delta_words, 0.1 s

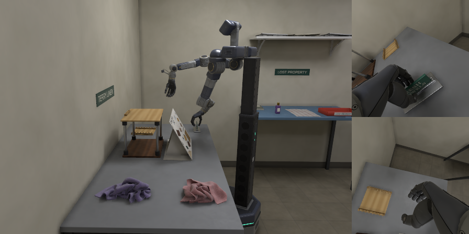R -82 377 2362, -37 78 -50, 26 60 76, 47, tips 15 16 124, 21 78 125, 4 78 125, -12 78 121, -27 80 109. L 192 655 2329, 0 100 0, 100 0 -9, 28, tips 15 -25 125, 21 -68 126, 4 -68 126, -13 -69 122, -28 -71 109. Base. Camera 1508, 0 24 97, 100 0 0

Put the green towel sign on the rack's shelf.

R right 0 tipaway 0 open 1t500499500i500499500m500500500r500500500l500500500 L right 0 close 7t500495500i500506500m500505500r500505500l500505500 B500500500
